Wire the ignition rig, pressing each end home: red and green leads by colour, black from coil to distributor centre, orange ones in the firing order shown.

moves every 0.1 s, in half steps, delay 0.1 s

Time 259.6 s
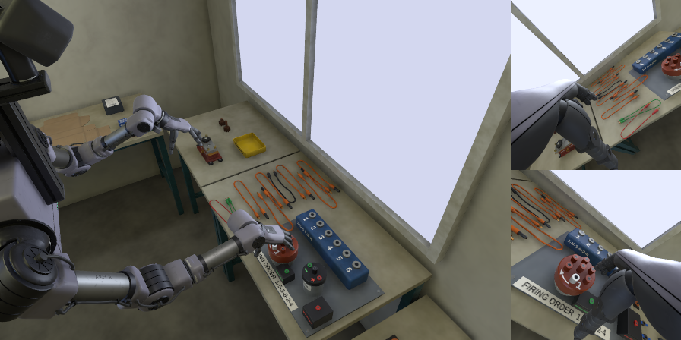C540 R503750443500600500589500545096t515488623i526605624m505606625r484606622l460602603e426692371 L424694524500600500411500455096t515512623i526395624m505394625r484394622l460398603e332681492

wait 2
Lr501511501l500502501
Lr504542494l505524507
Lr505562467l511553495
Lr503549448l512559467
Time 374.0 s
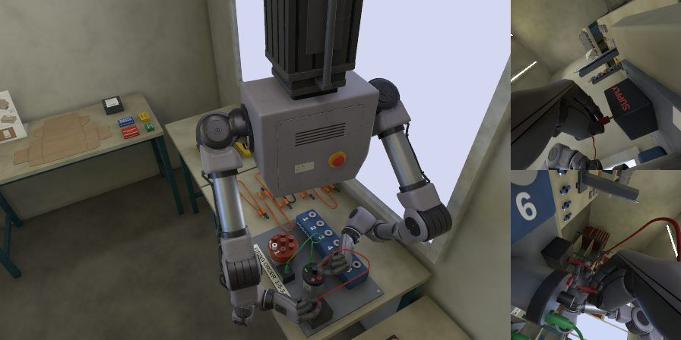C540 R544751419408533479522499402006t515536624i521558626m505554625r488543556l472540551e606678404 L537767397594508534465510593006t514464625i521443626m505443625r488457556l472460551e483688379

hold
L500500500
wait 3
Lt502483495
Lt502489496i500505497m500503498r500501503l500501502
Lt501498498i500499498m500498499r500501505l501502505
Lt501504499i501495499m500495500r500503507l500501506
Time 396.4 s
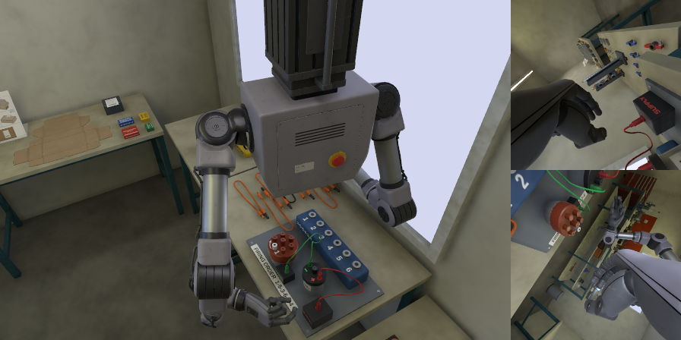C540 R519715500412532535471520407030t515524624i522569625m505569625r489540566l473538559e599701437 L515754389594508534465500594023t515472624i522435625m505435625r489460566l473463559e469676366

R458464546491512529500
R463468540492510525500
R470472532493508520500
R475478526494506516500
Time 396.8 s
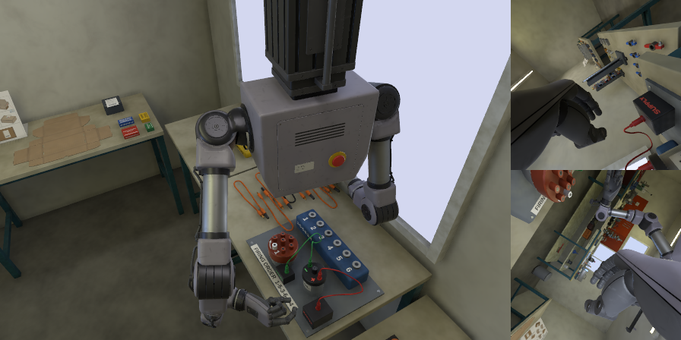C540 R510707510410517540460507409030t515524624i522569625m505569625r489540566l473538559e588704441 L515754389594508534465500594023t515472624i522435625m505435625r489460566l473463559e469676366

R482484518497504513500
R491492511
hold
hold
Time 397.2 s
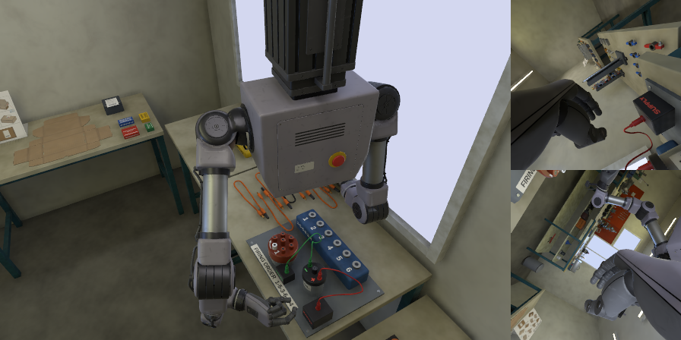C540 R506703514410510543457500410030t515524624i522569625m505569625r489540566l473538559e583705443 L515754389594508534465500594023t515472624i522435625m505435625r489460566l473463559e469676366

hold
hold
B500501497
B499503493
B499505487
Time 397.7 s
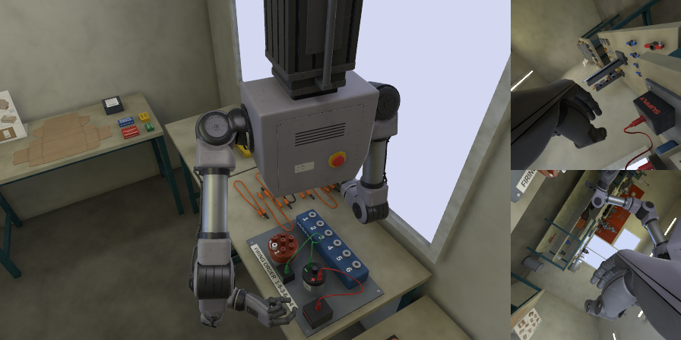C540 R506703514410510543457500410030t515524624i522569625m505569625r489540566l473538559e583705443 L515754389594508534466500594023t515472624i522435625m505435625r489460566l473463559e468676366

B498506481
B497508475
B497510469
B497513464
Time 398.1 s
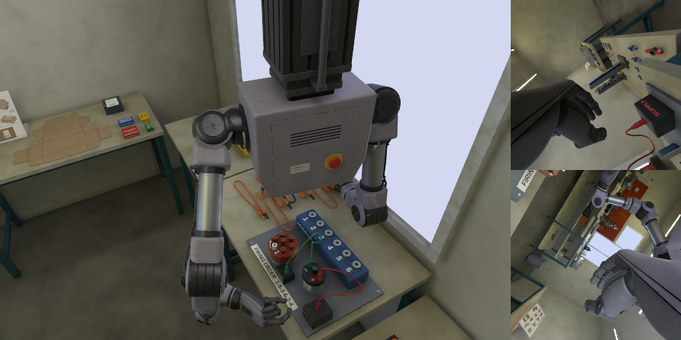C540 R508703514412510547453500412030t515524624i522569625m505569625r489540566l473538559e581705439 L511754389595508530469500595023t515472624i522435625m505435625r489460566l473463559e463676367

B496515459
B495516453
B495518448
B495519444
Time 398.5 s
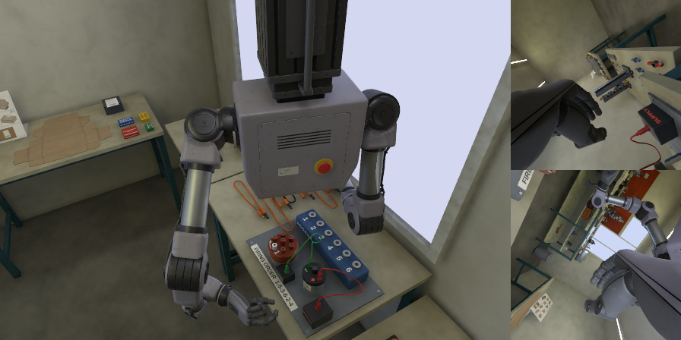C540 R512703512418510557443500418030t515524624i522569625m505569625r489540566l473538559e576705430 L500754388598508519481500598023t515472624i522435625m505435625r489460566l473463559e450676372

R499500502500502500500 B495521440
B495523434
B494524430
B494525427
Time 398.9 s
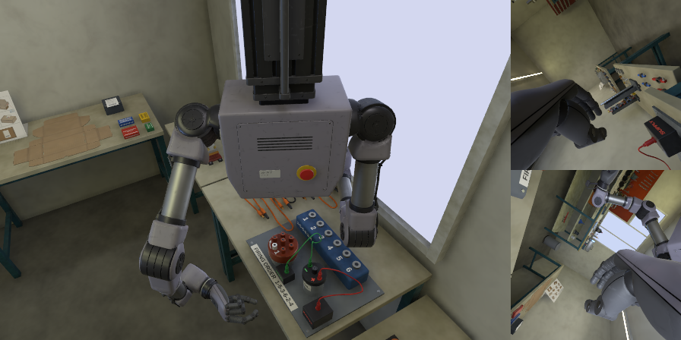C540 R517703510430510570429500429030t515524624i522569625m505569625r489540566l473538559e566705418 L485754389600508502498500600023t515472624i522435625m505435625r489460566l473463559e433676382

B494526426
B494528421
B493529418
B493530414
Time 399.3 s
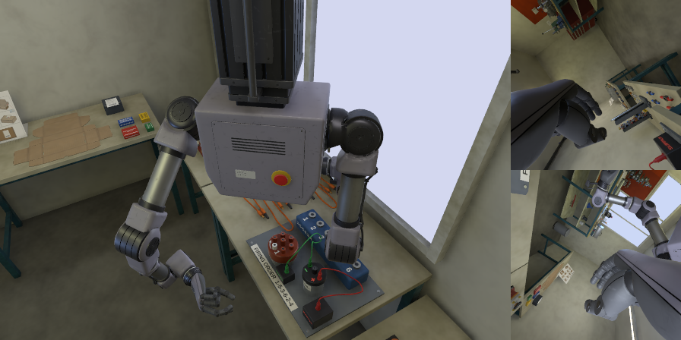C540 R523703506446510584416500446030t515524624i522569625m505569625r489540566l473538559e552705405 L466754395598508481519500598023t515472624i522435625m505435625r489460566l473463559e414676398

B493530414
B493531412
B493532409
B493532409
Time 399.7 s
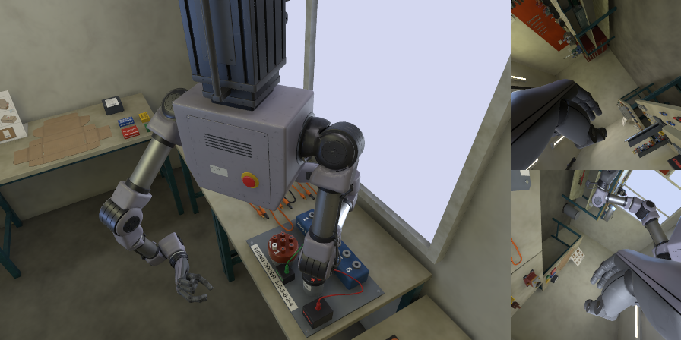C540 R528703500468510594405500468030t515524624i522569625m505569625r489540566l473538559e532705395 L446754405590508458543500590023t515472624i522435625m505435625r489460566l473463559e396676422

B493532408
B493532408
B493532409
B493532408
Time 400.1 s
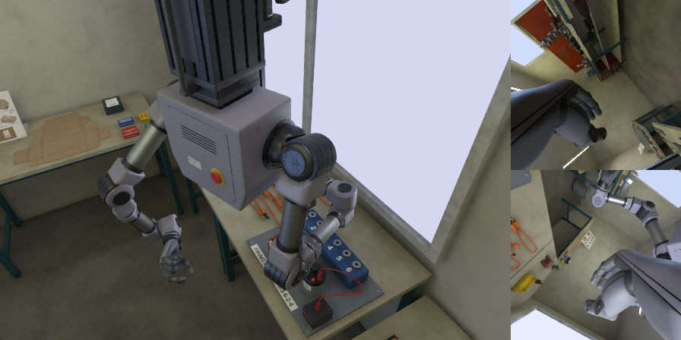C540 R532703492493510599400500493030t515524624i522569625m505569625r489540566l473538559e508705390 L428754422576509436565500576023t515472624i522435625m505435625r489460566l473463559e384676451

B493532409
B493531411
B493531412
B493530413
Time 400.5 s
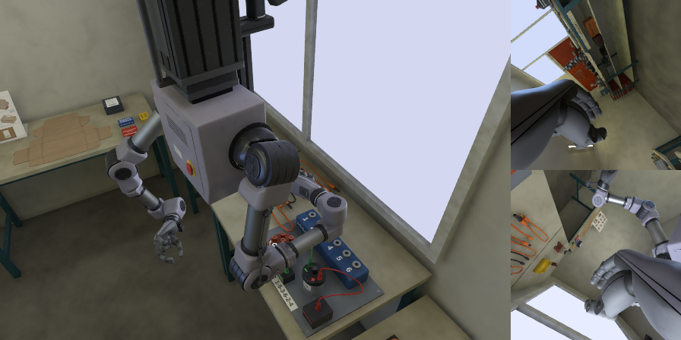C540 R534703483519510598402500519030t515524624i522569625m505569625r489540566l473538559e485705390 L415754443557508418582500557023t515472624i522435625m505435625r489460566l473463559e381676481

B493530414
B494529417
B494528420
B494526424
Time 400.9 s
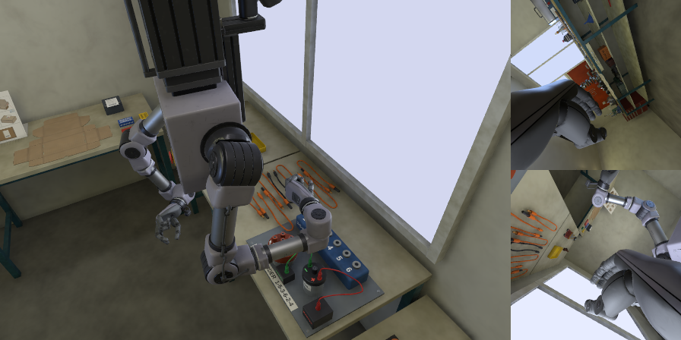C540 R533703475542510590409500542030t515524624i522569625m505569625r489540566l473538559e464705397 L409754464536508407593500536023t515472624i522435625m505435625r489460566l473463559e384676510

B494526426
B494524432
B494522436
B495521438
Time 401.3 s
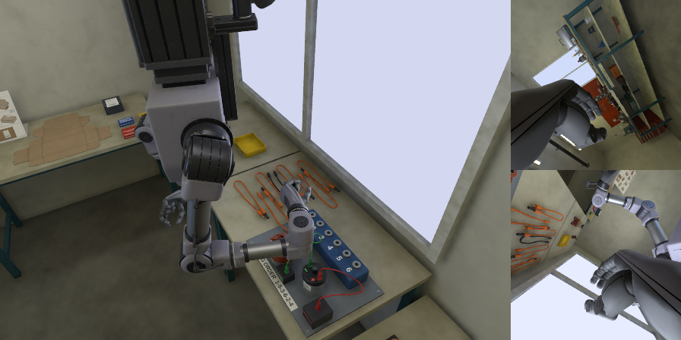C540 R532703468560510579420500560030t515524624i522569625m505569625r489540566l473538559e447705406 L407754484516509402599500516023t515472624i522435625m505435625r489460566l473463559e393676534

B495519444
B495518448
B496516454
B496515459
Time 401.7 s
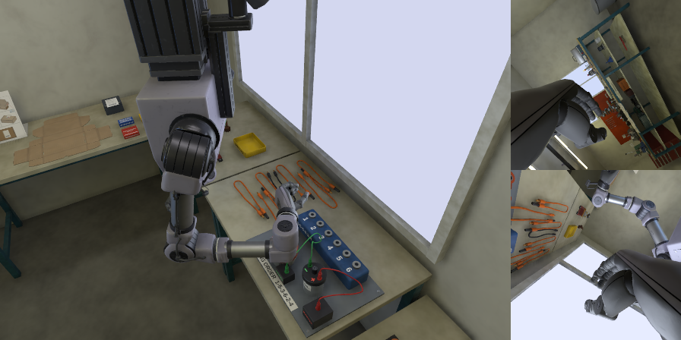C540 R529703463572510568431500573030t515524624i522569625m505569625r489540566l473538559e435705416 L409754499499508400600500499023t515472624i522435625m505435625r489460566l473463559e403676550

B497512464
B497510469
B498508475
B498507480
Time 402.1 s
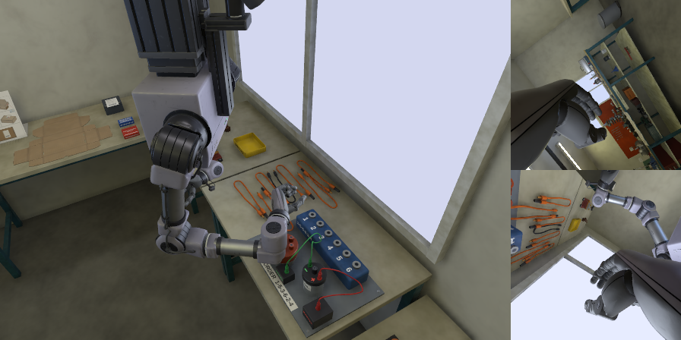C540 R527703460579510560439500579030t515524624i522569625m505569625r489540566l473538559e429705423 L411754508489508401599500489023t515472624i522435625m505435625r489460566l473463559e411676560

B498505486
B499503492
hold
hold
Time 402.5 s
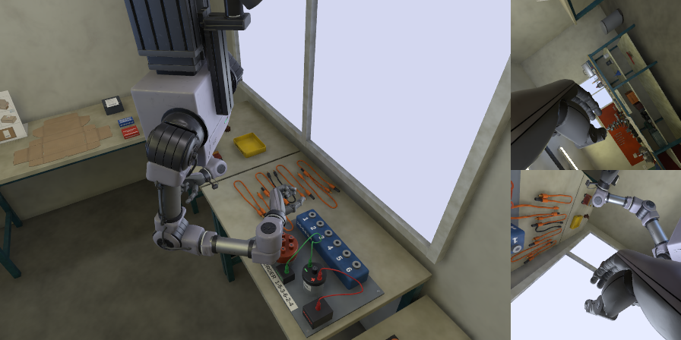C540 R526703459582510557443500582030t515524624i522569625m505569625r489540566l473538559e426705426 L413754512484508402599500484023t515472624i522435625m505435625r489460566l473463559e415676564

hold
hold
hold
L518506510507500501500
L539510523511500502500
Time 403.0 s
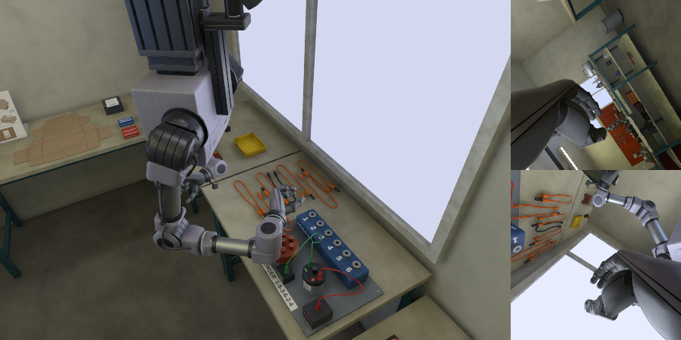C540 R526703459582510557443500582030t515524624i522569625m505569625r489540566l473538559e426705426 L413754512484508402599500484023t515472624i522435625m505435625r489460566l473463559e415676564

L562516538519500503500
L576520544524500502500
L586522550529500503500
L590522551531498503500
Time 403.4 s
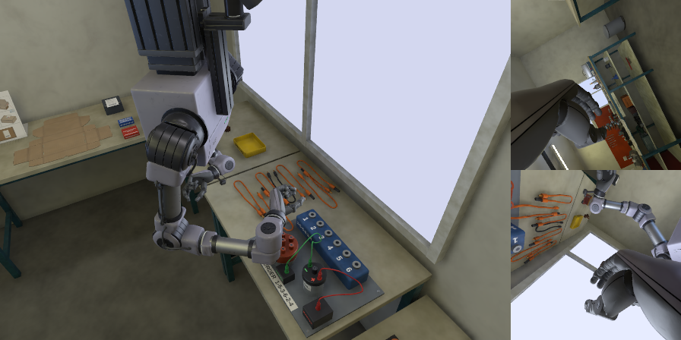C540 R526703459582510557443500582030t515524624i522569625m505569625r489540566l473538559e426705426 L424758518484520403599504484023t515472624i522435625m505435625r489460566l473463559e420678569

L593520554534498503500
L595518552533498502500
L593518554533498502500
L595518552534498503500
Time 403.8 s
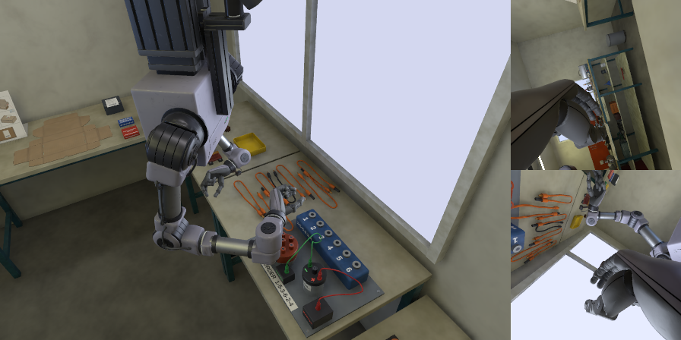C540 R526703459582510557443500582030t515524624i522569625m505569625r489540566l473538559e426705426 L442763530484541410599510487023t515472624i522435625m505435625r489460566l473463559e431679578

L592514553534496503500
L595512552536496502500
L592510553535496499500
L592510553537496500500
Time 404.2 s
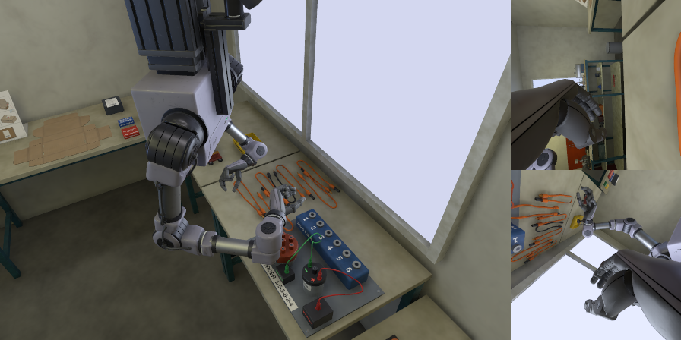C540 R526703459582510557443500582030t515524624i522569625m505569625r489540566l473538559e426705426 L461767541485561422599514492023t515472624i522435625m505435625r489460566l473463559e443681584

L592508553537494500500
L590508551537494497500
L589506550537494497500
L589504550537494497500
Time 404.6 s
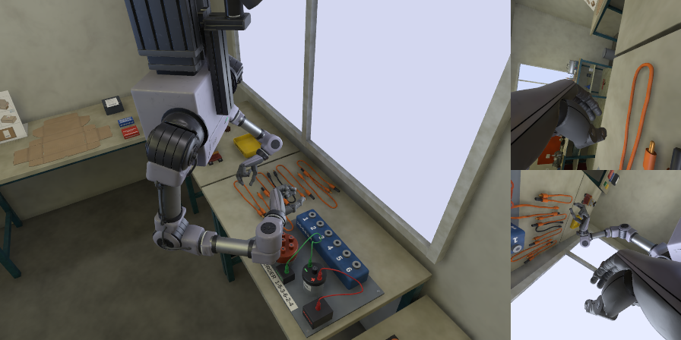C540 R526703459582510557443500582030t515524624i522569625m505569625r489540566l473538559e426705426 L480769553487579440599515499023t515472624i522435625m505435625r489460566l473463559e454682588

L586504547538492496500
L580504545536492494500
L576504544536490494500
L573504544536490494500
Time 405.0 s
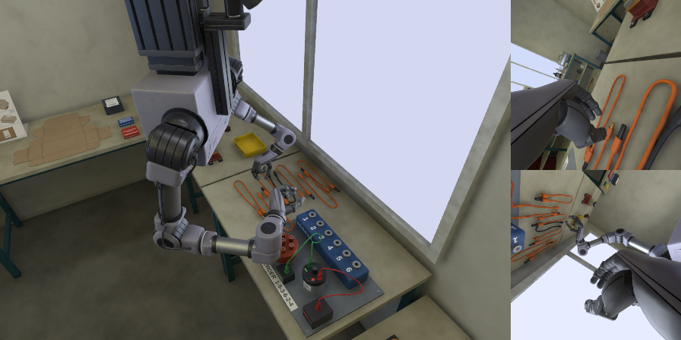C540 R526703459582510557443500582030t515524624i522569625m505569625r489540566l473538559e426705426 L496770562491591459599513507023t515472624i522435625m505435625r489460566l473463559e465682589

L561506539536490494500
L552508537536490494500
L541512532535488496500
L526514528533488499500
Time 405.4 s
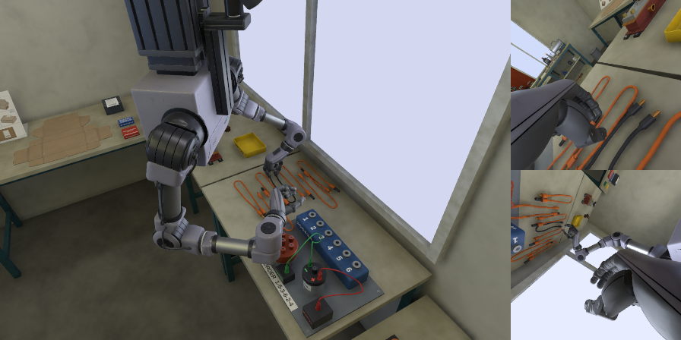C540 R526703459582510557443500582030t515524624i522569625m505569625r489540566l473538559e426705426 L511772573497599486598505517023t515472624i522435625m505435625r489460566l473463559e473684588

L513514519528490501500
L504514514524494500500
L501512508518494500500
L499508507513496500500
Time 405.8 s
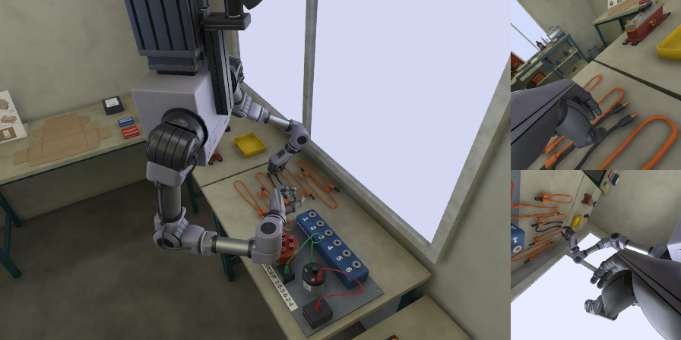C540 R526703459582510557443500582030t515524624i522569625m505569625r489540566l473538559e426705426 L515775578498600507597501525023t515472624i522435625m505435625r489460566l473463559e476686585

L500504503507498501500
L499502502
hold
hold
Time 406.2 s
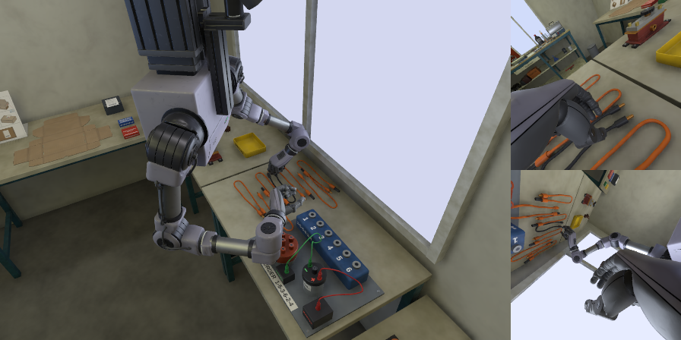C540 R526703459582510557443500582030t515524624i522569625m505569625r489540566l473538559e426705426 L515776579497599513596499527023t515472624i522435625m505435625r489460566l473463559e477687584

hold
L497508513501500498500
L495518527503500500500
L493524536504500501500
L495528530
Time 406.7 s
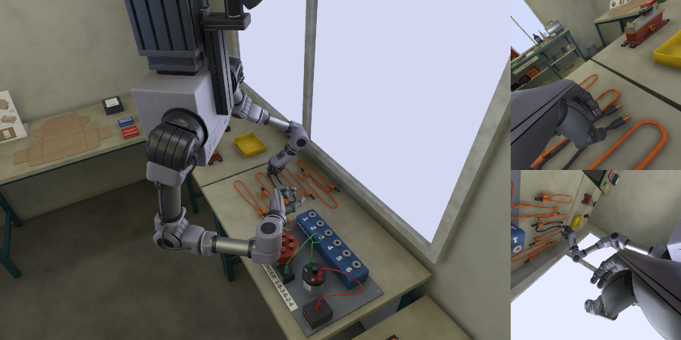C540 R526703459582510557443500582030t515524624i522569625m505569625r489540566l473538559e426705426 L514778582497599514596499527023t515472624i522435625m505435625r489460566l473463559e477687584

L496530520
L499530507
L500524500
L500518500
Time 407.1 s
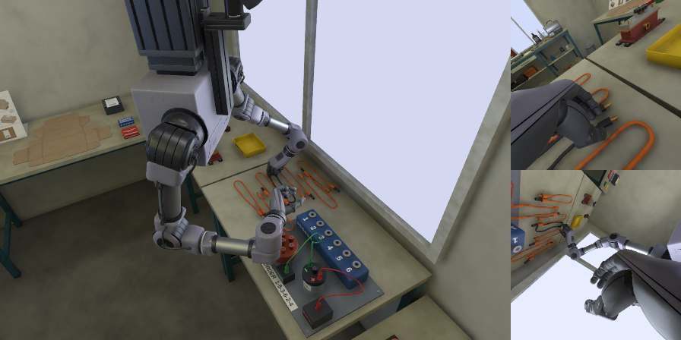C540 R526703459582510557443500582030t515524624i522569625m505569625r489540566l473538559e426705426 L514784587497599515596499527023t515472624i522435625m505435625r489460566l473463559e479688582

L502510501
L504506501
L504510501
L502516501
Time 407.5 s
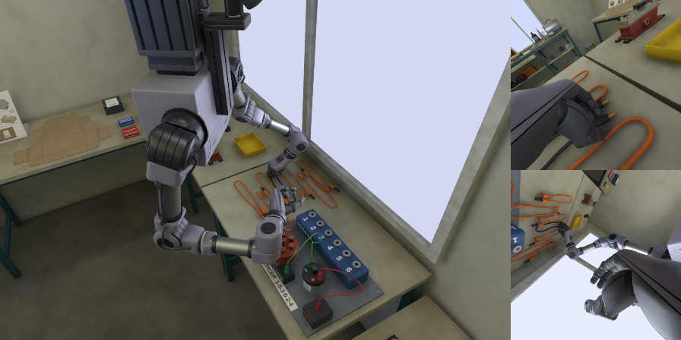C540 R526703459582510557443500582030t515524624i522569625m505569625r489540566l473538559e426705426 L514786587497599515596499527023t515472624i522435625m505435625r489460566l473463559e481689580

L500518500t500500501i500501500m500502500
Lt500499501i500504500m500505500
hold
Lt499498501i500505500m500505500
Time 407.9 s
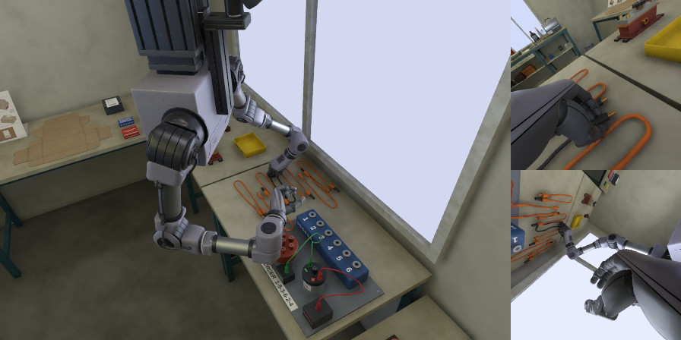C540 R526703459582510557443500582030t515524624i522569625m505569625r489540566l473538559e426704426 L515787587498599515596498527018t516468623i522435625m505435625r489460566l473463559e481690580

L493516499500500503500i500505500m500505500
Lt499503501i500505500m500505500
Lt500497499i500503499m500502499
Lt501484495i499509497m500508497r500500498l500499498
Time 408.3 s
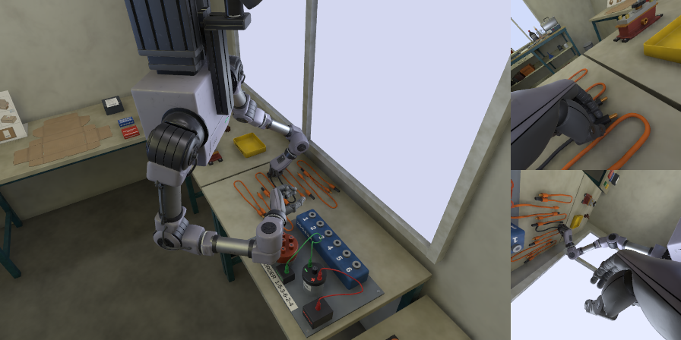C540 R526703459582510557443500582030t515524624i522569625m505569625r489540566l473538559e426705426 L515786587498599516596498526010t515466624i522441626m505442625r489460566l473463559e481690580

L493516499t503473490i499513495m500512494r500500497l500500497
Lt503470487i499515494m500514493r500500497
Li499515494r500500497l500500498
Lr500500497l500500498
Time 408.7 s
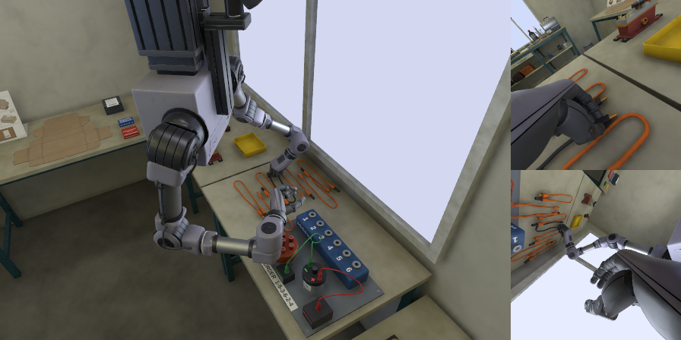C540 R526703459582510557443500582030t515524624i522569625m505569625r489540566l473538559e426705426 L515787587498599516596497526007t515465624i521442625m505444624r489460564l473463557e481690580

Lr500500497l500500498
Li499515494r500500497l500500498
hold
Lr500499497l500499498
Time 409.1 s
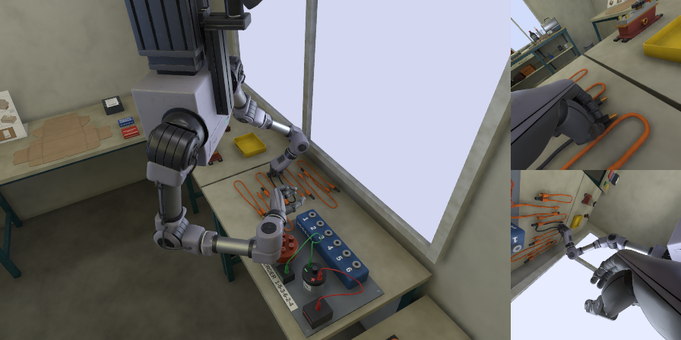C540 R526703459582510557443500582030t515524624i522569625m505569625r489540566l473538559e426705426 L515787587498599516596498526007t515464624i521442625m505444624r489460560l473462554e482690580

hold
hold
L496506499t502479492i499510496m500508496r500500502l500500501
L498500499t501495498i500499499m500498499r500501506l500501504
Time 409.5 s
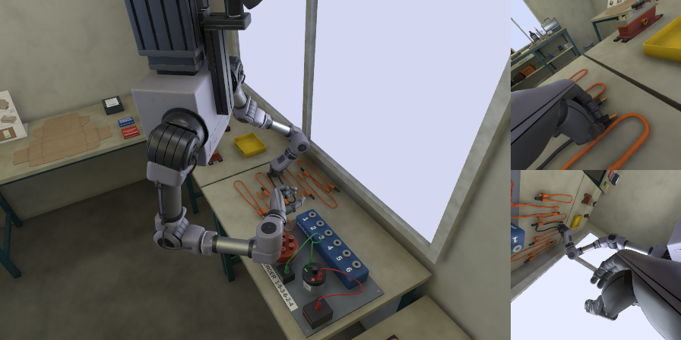C540 R526703459582510557443500582030t515524624i522569625m505569625r489540566l473538559e426705426 L515787587498599516596498526007t515464624i521442625m505444624r488459557l473462552e482690580

L500500500t500507500i501492500m500491500l500502505
L500496500t500509501i501492500m500491501r500501506l500501505
L500482494t499510501i501493500m500493501r500500504
L499466489497500500500t500504501i500498501m500497501l500499502
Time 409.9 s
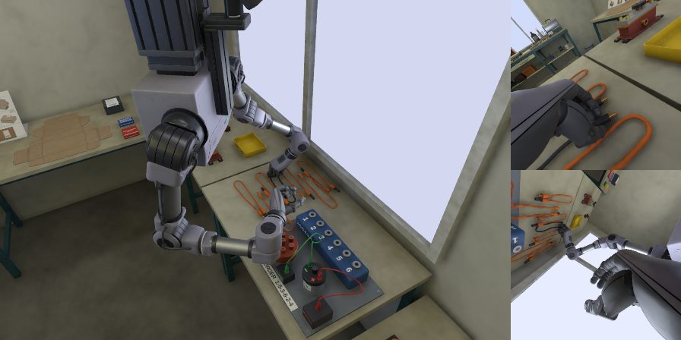C540 R526703459582510557443500582030t515524624i522569625m505569625r489540566l473538559e426705426 L515786587497599515596499526022t515471624i522434625m505435625r489461564l473463558e482690580

L498458477t500501500
L498460472496500502500t500499500i500501500m500501500
L498470469
L498478475497500500500
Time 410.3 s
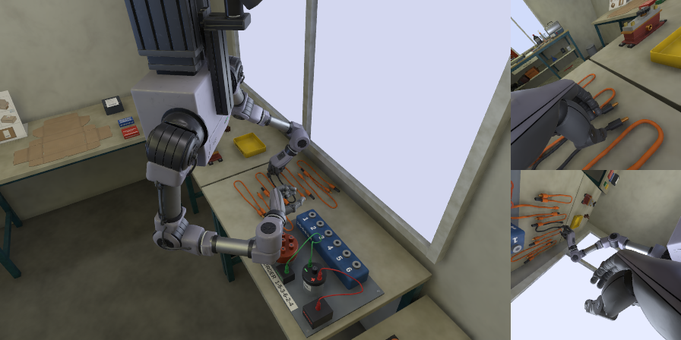C540 R526703459582510557443500582030t515524624i522569625m505569625r489540566l473538559e426705426 L515779583497599514596499526025t515473624i522433626m505433626r489460566l473462560e478687583

hold
hold
L500500500
hold
hold
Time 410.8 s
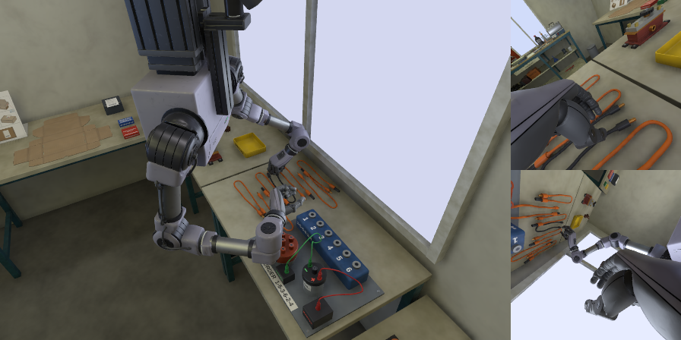C540 R526703459582510557443500582030t515524624i522569625m505569625r489540566l473538559e426705426 L515776580497599513596500526024t515473624i522433625m505434625r489460566l473462560e477687584

hold
L500510516497502500500t500498500i500501500m500501500
L500522531496504499500t500494499i500503500m500503499r500500499l500500499
L500532540494506498500t500499500i500501500m500501500r500499500l500501500
L500538534494506498500l500501500
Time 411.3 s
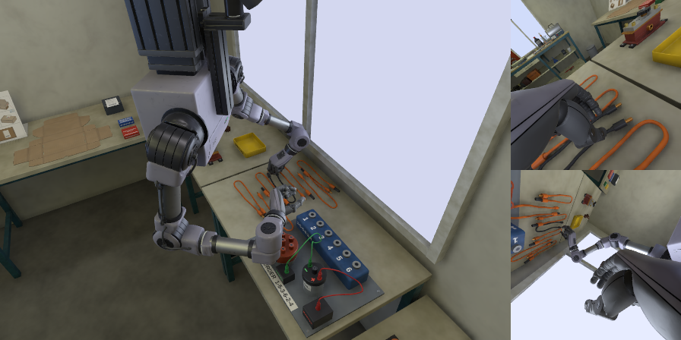C540 R526703459582510557443500582030t515524624i522569625m505569625r489540566l473538559e426705426 L515778582497599511597500525021t515471624i522435625m505435625r489460566l473462559e478687584

L500540521m500499500r500500501l500500501
L501538508m500499500l500499500
L500532500t500501500
L500522500
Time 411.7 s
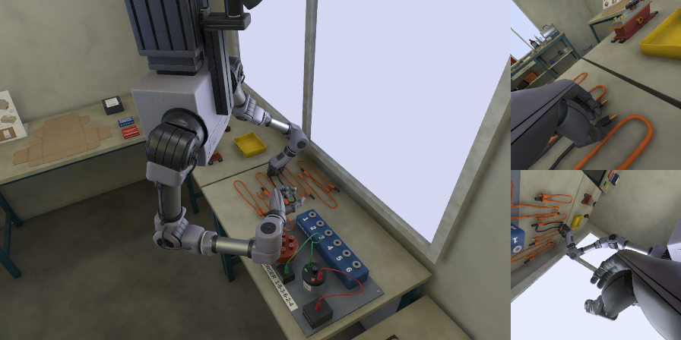C540 R526703459582510557443500582030t515524624i522569625m505569625r489540566l473538559e426705426 L515786587498600508597500523021t515471624i522435625m505435625r489460566l473463560e481689581

L496520499t500501501i500501500m500502500
Lt500500501i500505500m500505500
hold
Lt500501502i500505500m500505500
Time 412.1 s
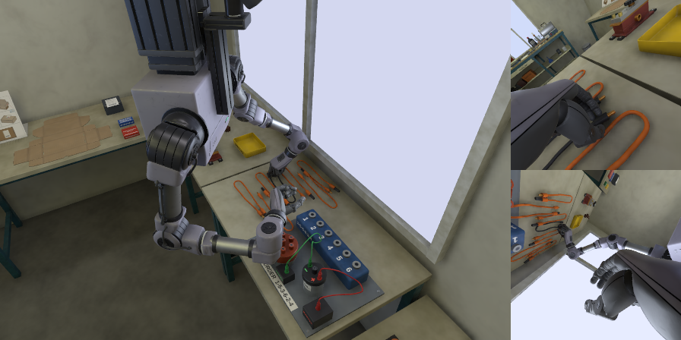C540 R526703459582510557443500582030t515524624i522569625m505569625r489540566l473538559e426705426 L516787588500600509597498522015t515466623i522436625m505437625r489460566l473462559e482689581

Lt500506502i500505500m500505500
Li500501500m500505500
Lt501497499i500504498m500503498r500500499
Lt502484495i499509496m500508495r500500497l500500498
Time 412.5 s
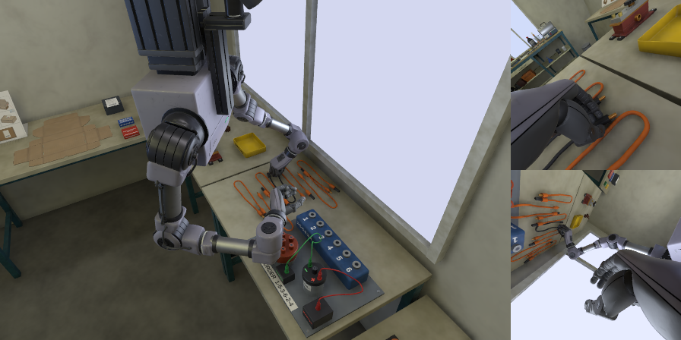C540 R526703459582510557443500582030t515524624i522569625m505569625r489540566l473538559e426705426 L516787587500600509597498522011t515467623i522441626m505442626r489460566l473462559e482689581

Lt503474490i499515494m500512493
Lt503473489i499515494m500513493r500500497l500500497
Lr500500497
Lm500512494r500500497l500500498
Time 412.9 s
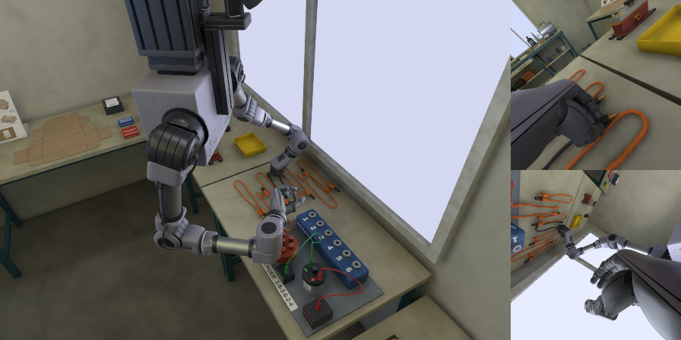C540 R527703459582510557443500582030t515524624i522569625m505569625r489540566l473538559e426705426 L516787588500600509597498522007t515465622i521442625m505444624r489460564l473462558e482689581

Lr500500497l500500498
Lt504474489r500499497l500500498
hold
Lm500513494r500499498l500499498
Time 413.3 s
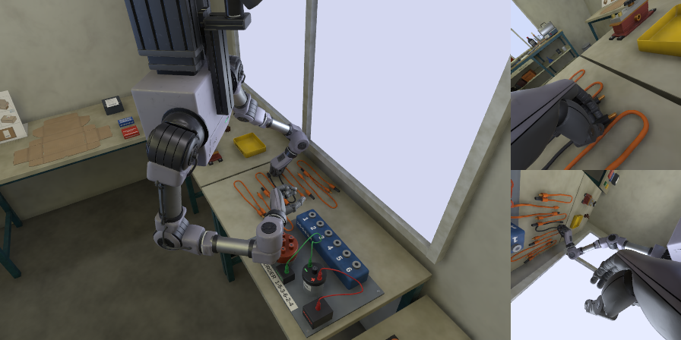C540 R526703459582510557443500582030t515524624i522569625m505569625r489540566l473538559e426705426 L516787588500600509597498522007t515465622i521442625m505444624r489460559l473462555e482689581

hold
L490514497m500512494r500499498l500500498
L494508498t503481494i499509497m500507496r500500501l500501501
L498502499t501496499i500499499m500497499r500501505l500501504
L500500500t500507502i501492501m500491501l500500506
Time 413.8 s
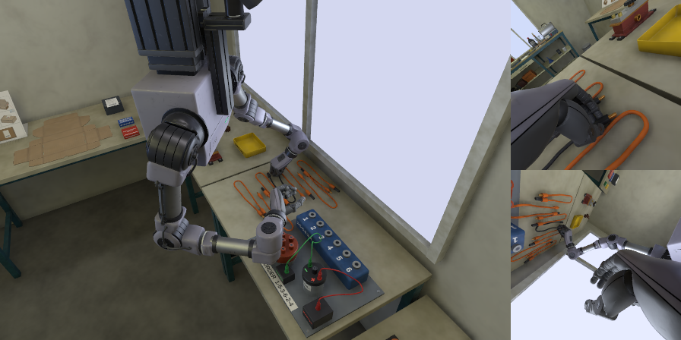C540 R526703459582510557443500582030t515524624i522569625m505569625r489540566l473538559e426705426 L516787588499600509597499522007t515465623i521442625m505443624r488459558l473462553e482689581

L500498500t500509502i501492501m500491501r500501506l500501505
L498484493t500510502i501493501m500493501r500501505l500500503
L499466486502498501500t500510501i500498500m500497500
L495458475504496501500t500503500
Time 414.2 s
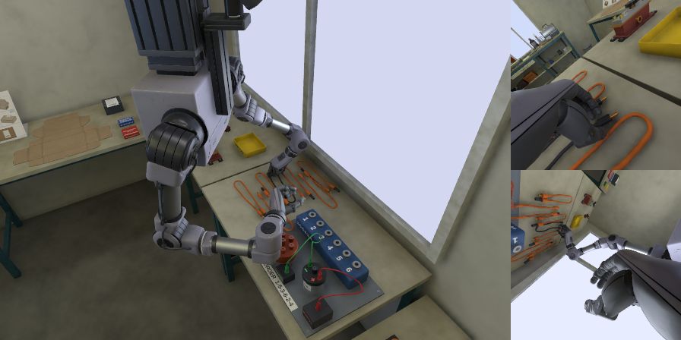C540 R526703459582510557443500582030t515524624i522569625m505569625r489540566l473538559e426705426 L516784587498600509597500523025t515473625i522433626m505433625r489460565l473463559e482689581

L495460469506494502500t500499500m500501500
L495468466
L497478473503496503500
L497488485
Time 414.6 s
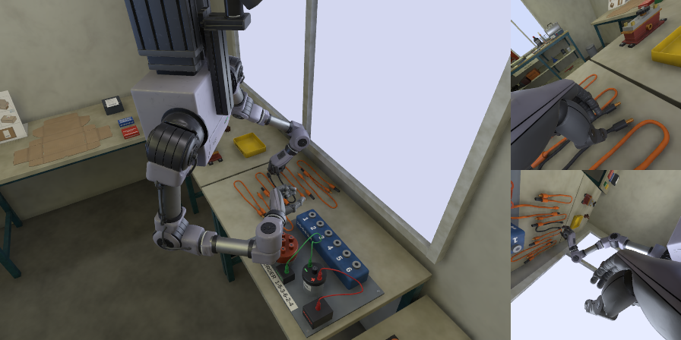C540 R526703459582510557443500582030t515524624i522569625m505569625r489540566l473538559e426705426 L515777581497599512597500525025t515473625i522433625m505434625r489460566l473462559e478687584

hold
hold
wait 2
L501510514502506501500t500499500i500501500m500501500
L502522528503512500500
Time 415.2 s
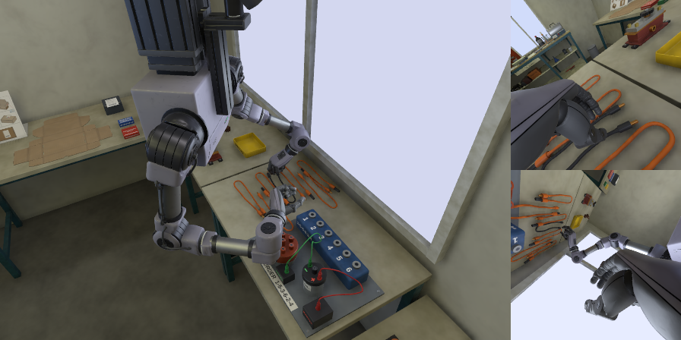C540 R526703459582510557443500582030t515524624i522569625m505569625r489540566l473538559e426705426 L515776580496599512596500526025t515473625i522433625m505434625r489460566l473462559e477687584

L501532535506516500500t500499500
L501538533506516500500
L502540520
L501538508
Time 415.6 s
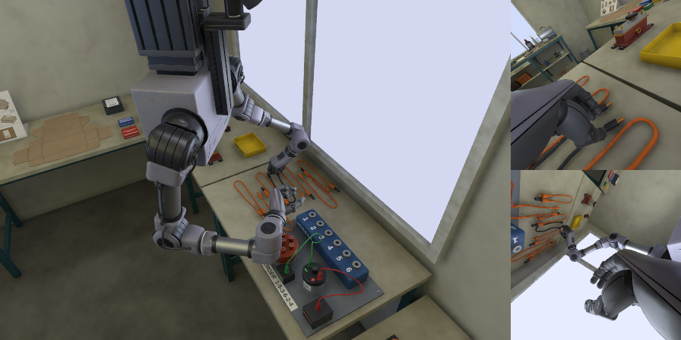C540 R526703459582510557443500582030t515524624i522569625m505569625r489540566l473538559e426705426 L515782586497599515599500517023t515472625i522434625m505435625r489460566l473462559e479689582

L500532500
L500522500
L500516500
Lt500497500i500504500m500503501
